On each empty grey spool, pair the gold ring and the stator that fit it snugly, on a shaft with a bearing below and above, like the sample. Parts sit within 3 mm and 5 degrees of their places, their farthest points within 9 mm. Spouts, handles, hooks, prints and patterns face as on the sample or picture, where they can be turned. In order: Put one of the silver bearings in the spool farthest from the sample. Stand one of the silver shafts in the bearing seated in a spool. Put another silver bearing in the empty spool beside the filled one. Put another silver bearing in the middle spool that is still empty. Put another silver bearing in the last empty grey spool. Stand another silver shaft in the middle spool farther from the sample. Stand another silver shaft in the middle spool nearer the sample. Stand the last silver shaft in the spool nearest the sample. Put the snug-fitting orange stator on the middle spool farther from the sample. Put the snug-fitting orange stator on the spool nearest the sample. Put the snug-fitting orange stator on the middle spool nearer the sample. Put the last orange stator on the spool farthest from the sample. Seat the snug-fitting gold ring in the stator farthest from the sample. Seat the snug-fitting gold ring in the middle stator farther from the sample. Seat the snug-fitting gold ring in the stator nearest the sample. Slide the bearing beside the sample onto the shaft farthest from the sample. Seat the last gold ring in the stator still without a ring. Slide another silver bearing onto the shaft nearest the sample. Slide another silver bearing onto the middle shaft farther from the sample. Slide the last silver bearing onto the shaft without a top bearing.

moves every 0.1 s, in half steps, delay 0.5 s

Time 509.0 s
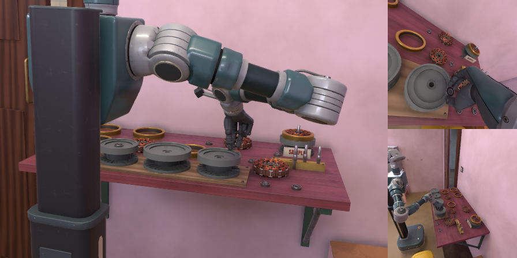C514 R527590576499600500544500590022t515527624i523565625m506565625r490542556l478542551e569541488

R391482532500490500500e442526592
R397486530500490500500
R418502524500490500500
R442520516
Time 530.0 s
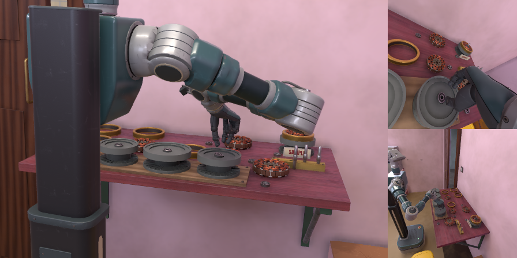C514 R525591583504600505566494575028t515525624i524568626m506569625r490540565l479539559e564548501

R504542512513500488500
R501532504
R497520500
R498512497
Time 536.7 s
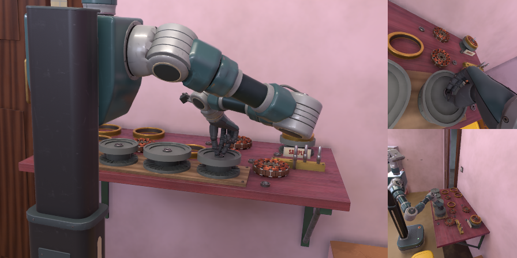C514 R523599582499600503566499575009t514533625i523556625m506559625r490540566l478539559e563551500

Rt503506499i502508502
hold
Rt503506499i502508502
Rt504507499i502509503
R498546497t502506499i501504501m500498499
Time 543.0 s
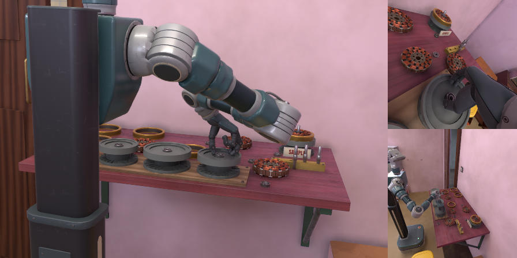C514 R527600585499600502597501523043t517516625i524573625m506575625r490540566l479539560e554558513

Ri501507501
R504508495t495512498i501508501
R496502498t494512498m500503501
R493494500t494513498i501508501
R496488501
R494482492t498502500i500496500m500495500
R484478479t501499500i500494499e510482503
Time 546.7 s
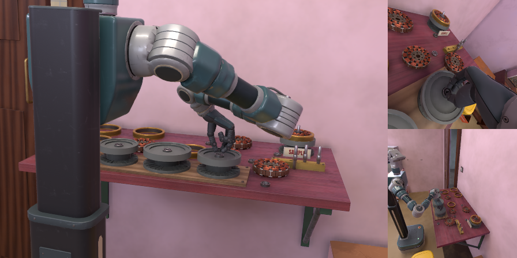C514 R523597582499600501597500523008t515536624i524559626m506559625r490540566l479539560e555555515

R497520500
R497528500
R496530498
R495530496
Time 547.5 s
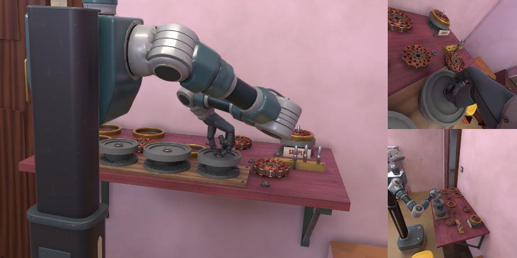C514 R523599582500600503597499523008t514533624i523556624m506556624r490540566l479539560e555556515

R495506496m501505503
R506488501497498502500t501497500i501511502m500511503
R525470506498494501500t501491500i501516502m500516502
R551460511500490500500t500491500i500511500e530460480
R576468518500486500500i500502499m500503499e538454467
R595482523500484500500m500497499e537456459
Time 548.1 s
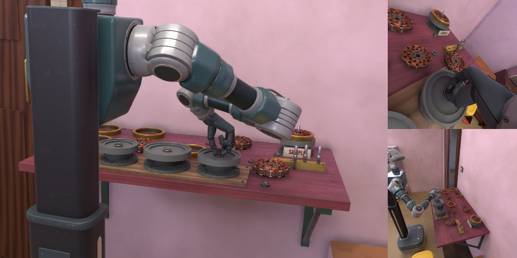C514 R523599582500600502597499523008t515534625i523557625m507557624r490540566l479539560e555556515

R605490526500482500500i500497500
R606490528502482499500m500497499
R606490528502482499500
R605492526502482499500
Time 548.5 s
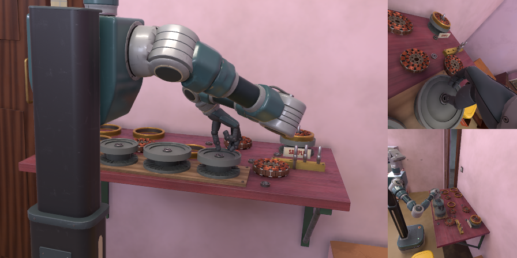C514 R531594584500600501596500528030t515527625i524571626m507572627r490540566l479539560e560550511

R605492526502482499500
R603492527502482499500
R603492527503482500500e508480494
R603494527503482500500
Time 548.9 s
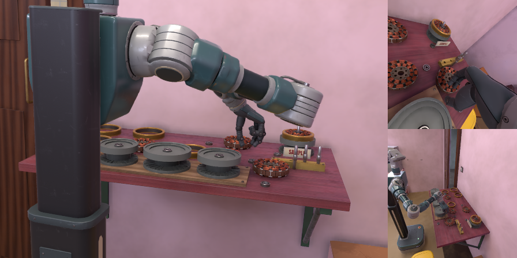C514 R552592590500600500592500540027t515526625i524568626m507568625r490540566l479539560e566543503

R605494526502482499500
R602496526502482499500
R598498526502482499500
R585500523502484499500
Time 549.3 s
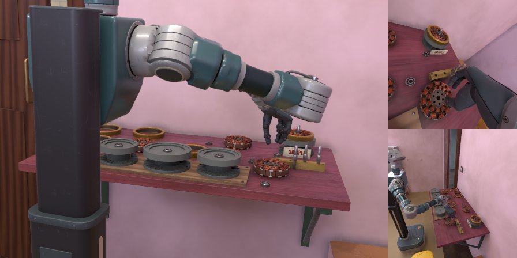C514 R574591596500600500586500551027t515526625i524568626m507568625r490540566l479539560e568539500

R569506518502488499500
R550510513502490499500
R529514508
R512510503499496498500
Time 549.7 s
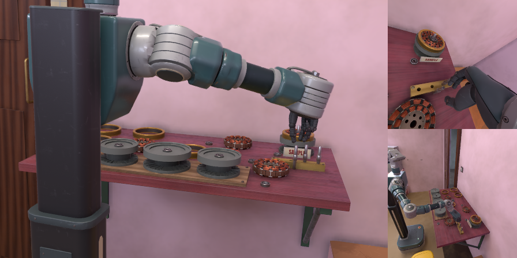C514 R596590601499600501579500562027t515526625i524568626m507568625r490540566l479539560e567538503

hold
hold
hold
hold
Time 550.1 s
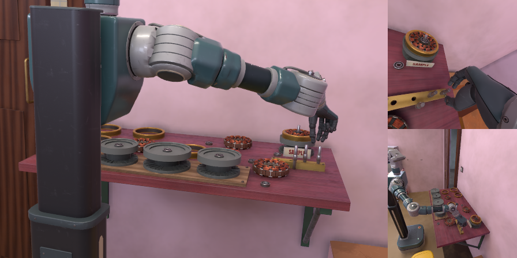C514 R610592605499600501573500568027t515526625i524568626m507568625r490540566l479539560e565538509

R497498500
hold
hold
hold
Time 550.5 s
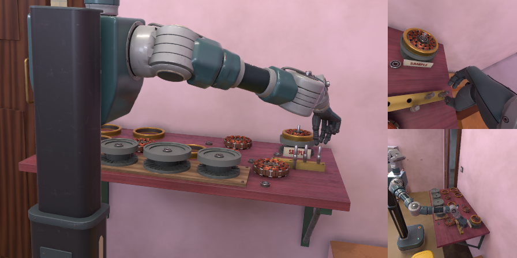C514 R611593606500600500572500569027t515526625i524568626m507568625r490540566l479539560e565538510

hold
hold
hold
R496496498
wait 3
R498522497
R498546497502502499500
R498556497
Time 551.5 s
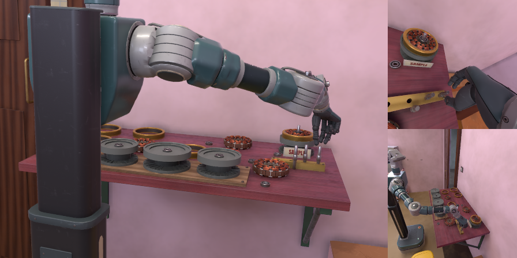C514 R611593606500600500572500569027t515526625i524568626m507568625r490540566l479539560e565538510

R498546497
R498534497
R496526498t500503500i500495500m500497500
R498516497t500509500i500493500m500492500
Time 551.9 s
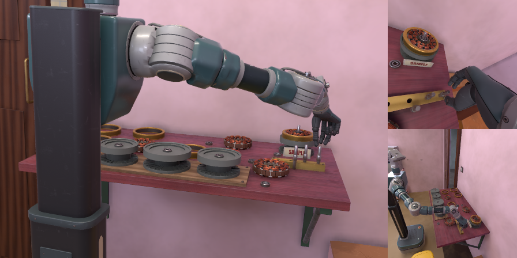C514 R612597606500600501573500569027t515526625i524568626m507568625r490540566l479539560e564540510

R496508498t500511500i500493500m500489500
R496502498t500505500i500493500m500495500
Rt500501499i500497499
Rt500508497i499495498m499497498r500500499l500500499
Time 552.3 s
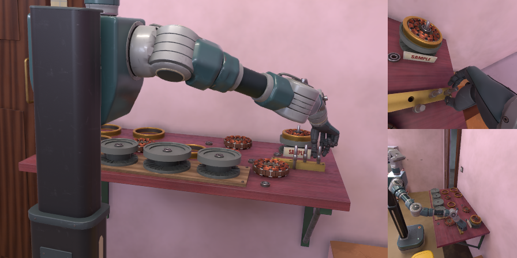C514 R612605606500600501573499569026t515526625i524567626m507567625r490540566l479539560e562543512

Rt501515495i498493497m499493497r500500497l500500497
Rt502517494i498492497m499492496l501500497
Rr500500497
Ri499492497r500500497l501501497
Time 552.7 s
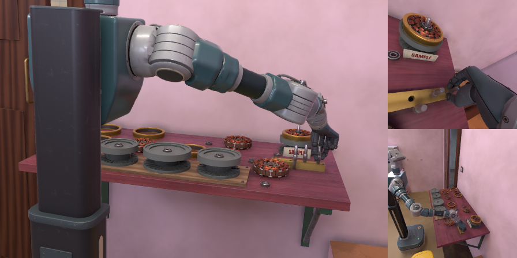C514 R612607606500600501573499569010t515534625i524559626m507560626r490540566l479539560e562544512

Rt501515495i499491497
Rr500500497
Rm500493497r500500497l500500498
hold
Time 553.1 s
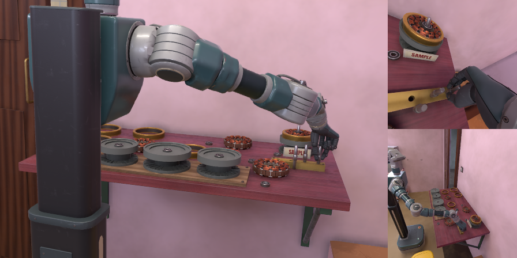C514 R612607606500600501573499569006t515537624i523558625m506558625r490540563l479539557e562544512

R499490498t501514495i498492497r500501497l500500498e500490503
R498480497
R498470497
R496462498t501513495i498493497r499501499l500501499
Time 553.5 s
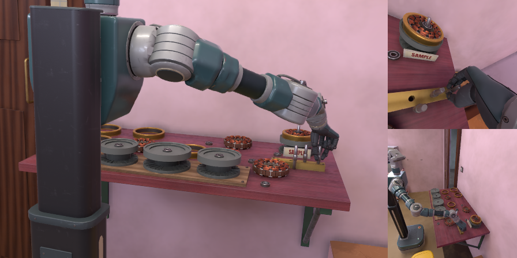C514 R612607606500600501573499569006t515537624i524557625m506558624r490540560l479540554e562544512

R496444498
R492426499500498500500t501516494i498491497m500492496r500501499l500501499
R475410496500496500500t502520492i497490496m500490495r500502499l500501499
R452408496500492500500t502522491i497489496m500489495
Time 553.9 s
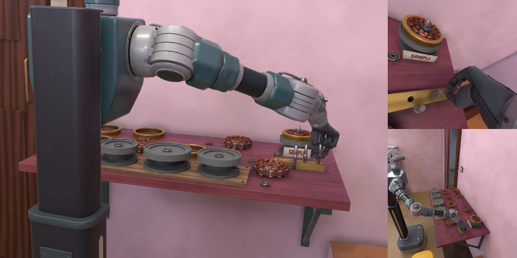C514 R612604606500600501573499569006t515537624i524557625m506558625r490541557l479540552e563542511

R424430495500488500500
R401460495500484500500t502521491
R386484496500480500500e510494473
R384492495501480502500
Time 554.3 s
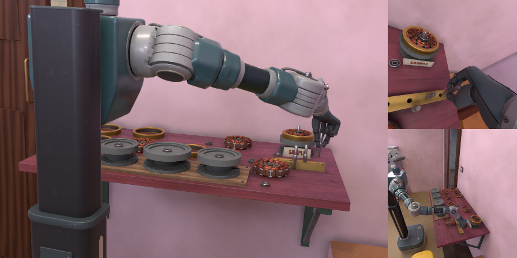C514 R610591606500600501572499569006t515537624i524557625m506558625r490542556l478541551e566537508

R384496495501480502500t502519492m499489495
R384498495500480500500
R384498495500480500500
R382498496500480500500t501518493i498489496m500490495
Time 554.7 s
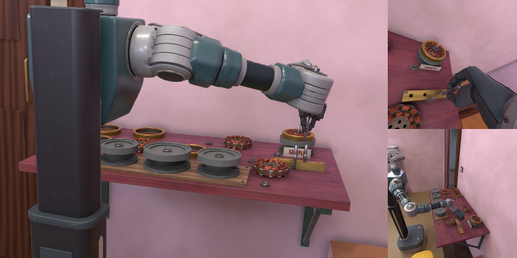C514 R592581605501600501564498577005t515538623i524558625m506559625r490543556l478542551e568535501

R382498496500480500500
R384498495500480500500e493508518
R384498495501480502500i498490496e493506520
R384496495501480502500t501518493e491508524
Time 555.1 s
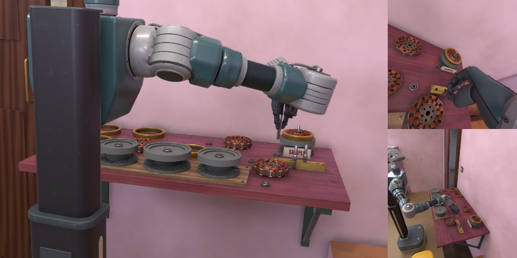C514 R568580604501600502553498585005t515538623i523558625m506558625r490543556l478542551e569535499

R384496495500480500500
R384498495500480500500
R384498495500480500500
R384498495500480500500
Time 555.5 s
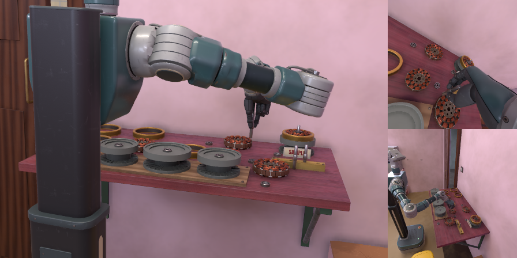C514 R545580603500600503540497591005t515537624i524557625m506558625r490543556l478542551e568537502

R384496495500480500500
R384496495500480500500e470514553
R384498495500480500500t501517494i498491497e465510557
R384498495500480500500
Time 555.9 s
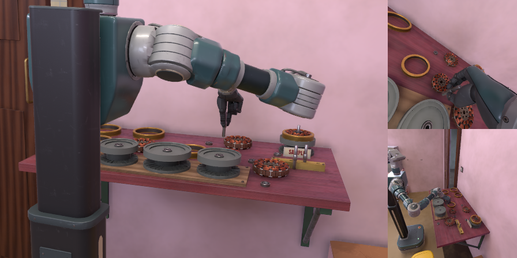C514 R521580602500600503527497596005t515537624i524557625m506558625r490543556l478542551e564541509

R382498494500480500500
R382498494500480500500
R384496495500480500500t501516494m500491496
R384498495501480502500i498492497
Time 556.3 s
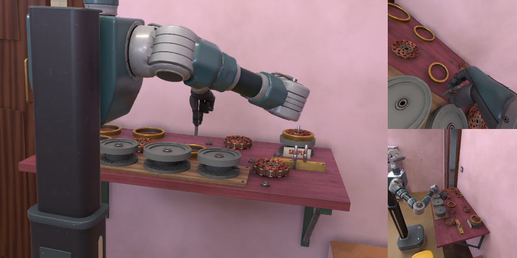C514 R498580601500600503513497599006t515537624i524557625m506558625r490543556l478542551e557544521

R382498494501480502500t501515494m499492496e437508555
R385498494500480500500e433504553
R390498493500480500500t501514495e430502550
R396504496502482499500t501516494m500491496e436506541
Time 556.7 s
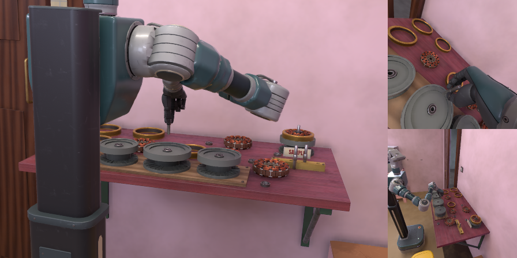C514 R474579600500600503499497600006t515537624i524557625m506558625r490543556l478542551e546548533

R419518496502486499500t502517493i498491496
R445530497501490502500t502518493m500490495
R469532496
R486524498t502519493i498490496
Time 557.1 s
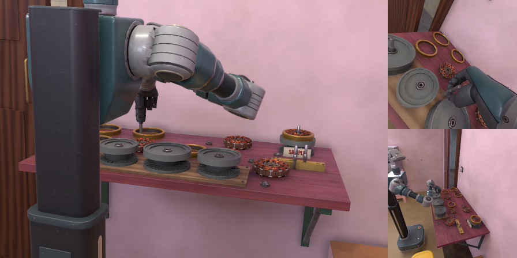C514 R451579599499600503484497599006t515537624i524557625m505558625r490543556l478542551e532550544

R493514498t502520492m500489495
Ri498489496
hold
hold
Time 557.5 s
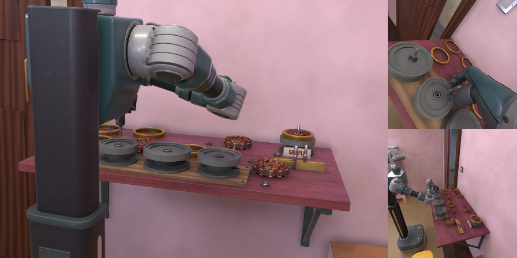C514 R439584599499600503477496597005t515537624i524557625m506558625r490543556l478542551e524553548

hold
R499498498t502518493i497491497m499490495
hold
R499498498500500497500
